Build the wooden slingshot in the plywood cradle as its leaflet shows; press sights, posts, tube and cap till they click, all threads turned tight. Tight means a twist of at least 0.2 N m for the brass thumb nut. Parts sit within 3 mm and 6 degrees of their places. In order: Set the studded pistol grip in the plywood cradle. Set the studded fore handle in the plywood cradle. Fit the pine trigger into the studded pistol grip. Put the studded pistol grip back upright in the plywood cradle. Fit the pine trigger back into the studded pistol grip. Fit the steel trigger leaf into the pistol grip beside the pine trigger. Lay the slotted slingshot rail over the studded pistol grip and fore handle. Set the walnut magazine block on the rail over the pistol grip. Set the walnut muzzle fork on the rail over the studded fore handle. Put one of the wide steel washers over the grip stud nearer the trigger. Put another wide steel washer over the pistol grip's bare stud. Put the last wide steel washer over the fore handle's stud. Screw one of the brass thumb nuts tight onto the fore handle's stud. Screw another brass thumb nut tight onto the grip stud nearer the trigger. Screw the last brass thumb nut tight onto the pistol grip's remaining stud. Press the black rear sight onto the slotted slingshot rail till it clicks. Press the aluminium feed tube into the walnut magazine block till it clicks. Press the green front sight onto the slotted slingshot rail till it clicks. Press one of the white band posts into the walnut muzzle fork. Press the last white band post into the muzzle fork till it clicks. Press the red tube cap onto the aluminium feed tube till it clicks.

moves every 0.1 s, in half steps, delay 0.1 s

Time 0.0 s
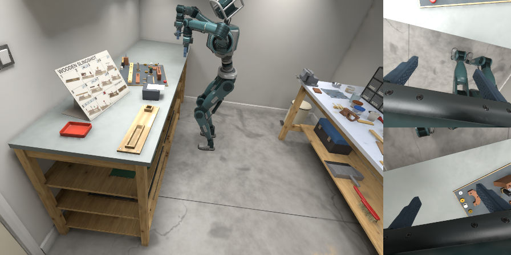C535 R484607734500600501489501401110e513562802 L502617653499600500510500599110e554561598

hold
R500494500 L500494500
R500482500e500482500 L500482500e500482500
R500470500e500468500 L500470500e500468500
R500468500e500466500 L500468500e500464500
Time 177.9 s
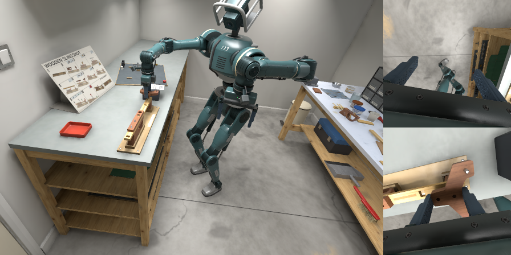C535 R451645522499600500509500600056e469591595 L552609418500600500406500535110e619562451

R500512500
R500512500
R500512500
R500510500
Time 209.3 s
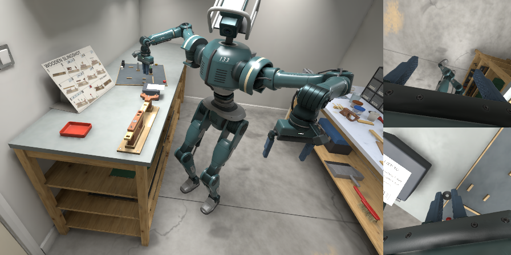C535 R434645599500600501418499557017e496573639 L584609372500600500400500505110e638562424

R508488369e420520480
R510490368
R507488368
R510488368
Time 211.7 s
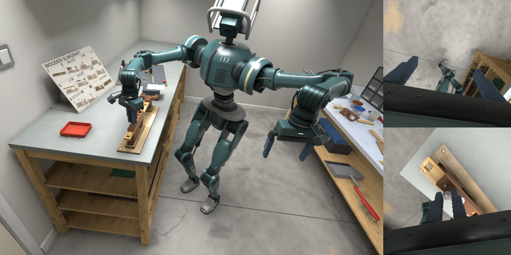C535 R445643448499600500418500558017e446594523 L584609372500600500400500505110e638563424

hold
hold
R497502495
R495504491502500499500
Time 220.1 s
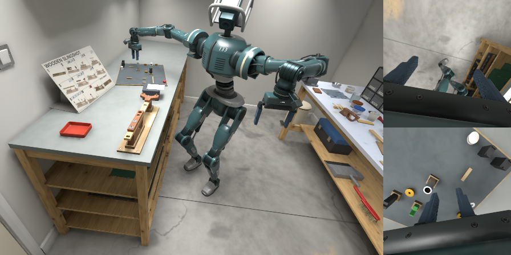C535 R398651698500600500418500558034e469584677 L589609424500600500400500505110e643563476

B464468500
B468472500
B473476499
B479481500
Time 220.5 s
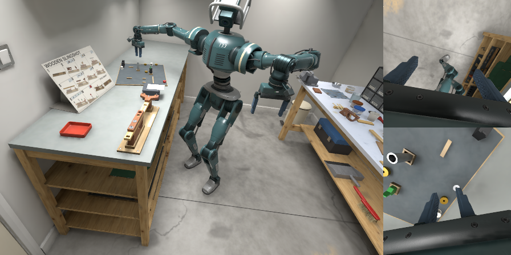C535 R400651717500600500418500558034e471584695 L591609443500600500400500505110e645563494

B485486500
B491492500
hold
hold
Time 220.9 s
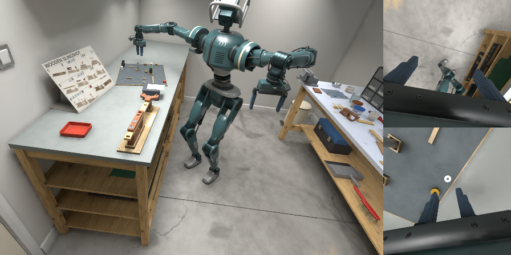C535 R401651723500600500419500558034e472584702 L592609449500600500400500505110e646563500

hold
hold
hold
R498514501
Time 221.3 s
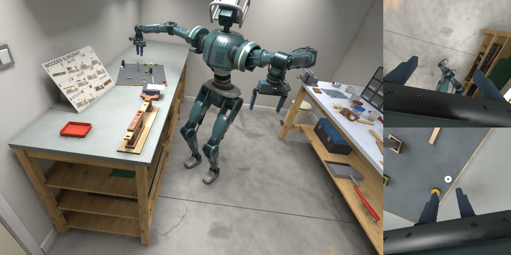C535 R401651723500600500418500558034e472584701 L592609448500600500400500505110e646563500

R497530499
R495550499
R491560501
R491554501
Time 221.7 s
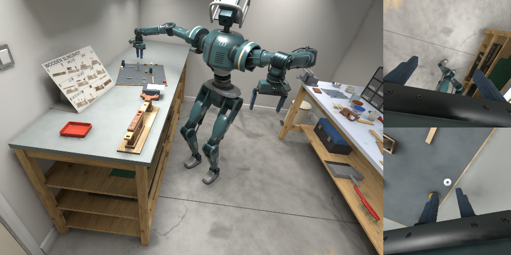C535 R400660723500600500418500558034e468586698 L592609448500600500400500505110e646563500

R496538500
R498520501
hold
hold
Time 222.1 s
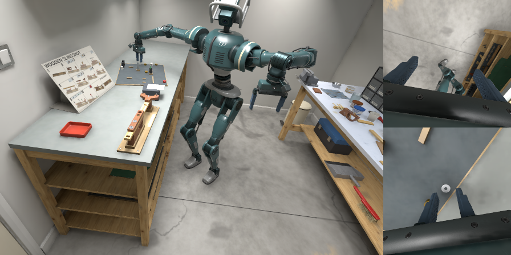C535 R399665723500600500418500558034e465588696 L592609448500600500400500505110e646563500

hold
R502510499
R502522496
R502530496
R501526497
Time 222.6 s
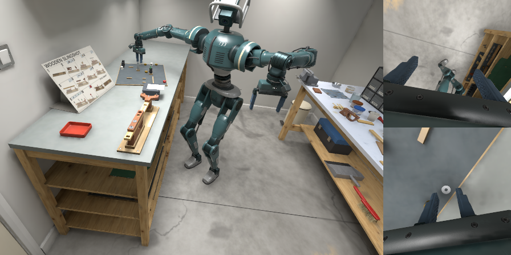C535 R399668722500600500418500558034e465589695 L592609448500600500400500505110e646563500

R500516500
hold
hold
hold
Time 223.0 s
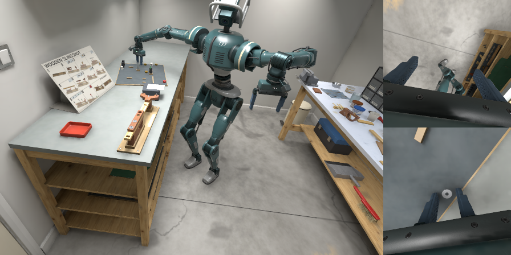C535 R399671722500600500418500558034e464590694 L592609448500600500400500505110e646563500

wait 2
R499500498
hold
R501500497
hold
R500500500
hold
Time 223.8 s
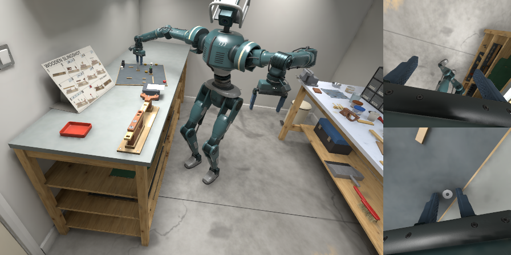C535 R399671722500600500418500558034e464590694 L592609448500600500400500505110e646563500

R500502500
R500504500
R500504500
R500504500
hold
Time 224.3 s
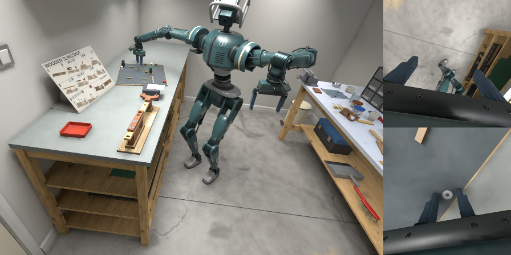C535 R399672722500600500418500558034e464590694 L592609448500600500400500505110e646563500

R500502500
R500504500
hold
R500500500
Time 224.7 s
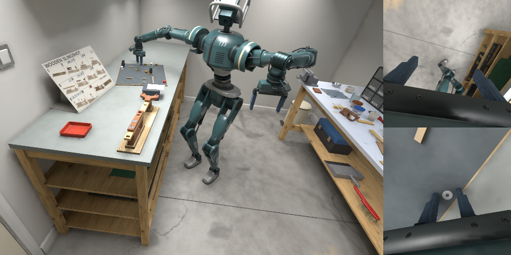C535 R399672722500600500418500558034e463590694 L592609448500600500400500505110e646563500

hold
hold
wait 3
R500500500500500500465
hold
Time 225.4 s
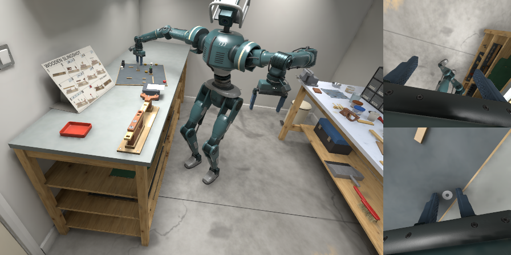C535 R399672722500600500418500558032e464590694 L592609448500600500400500505110e646563500

hold
hold
hold
hold
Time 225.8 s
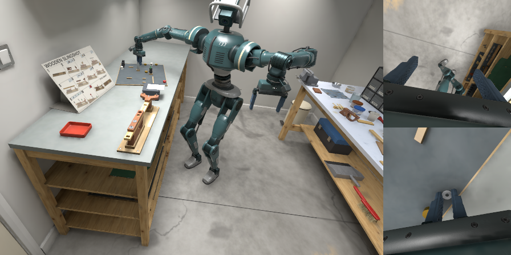C535 R399672722500600500418500558017e464590694 L592609448500600500400500505110e646563500

hold
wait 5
R500484500
R501466497
R507448480
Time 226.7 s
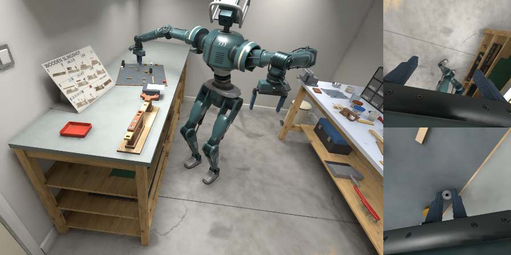C535 R399669722500600500418500558017e465588696 L592609448500600500400500505110e646563500

R513438455
R520434425
R528440399
R532448383
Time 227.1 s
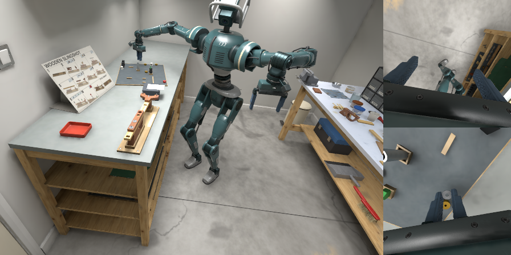C535 R403656707499600500419499558017e476581704 L592609448500600500400500505110e646563500

R534456377499498498500
R535468372e514494508
R537478371e504502502
R536484369e490506495
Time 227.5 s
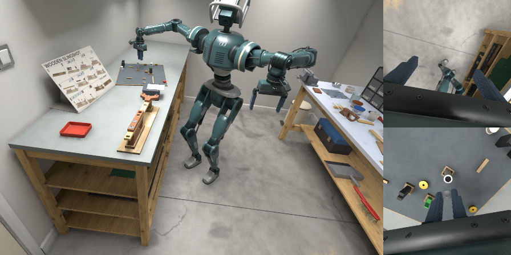C535 R410648681499600500418499557017e480579707 L592609448500600500400500505110e646563500

R536486369e478506487
R538488368e467512480
R536488369e459520474
R534488370
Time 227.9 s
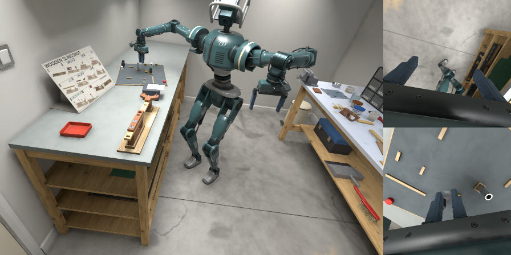C535 R418645653499600500418499557017e474581703 L592609448500600500400500505110e646563500

R534488370
R534488370499502498500
R534486370
R535486372
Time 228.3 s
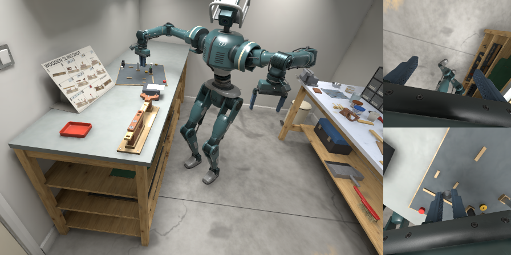C535 R425642626500600500419500558017e462587692 L592609448500600500400500505110e646563500

R535488372
R534488370
R534486370e444520391
R534486370e452512384
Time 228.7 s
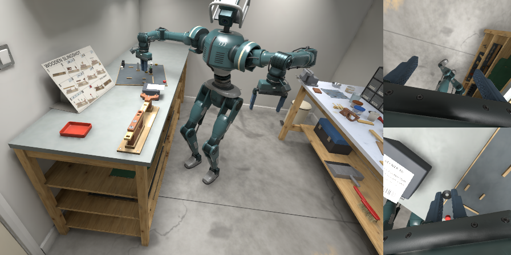C535 R433639598500600500419500558017e449593671 L592609448500600500400500505110e646562500

R535486372
R535486372
R534486370
R534488370500500500500
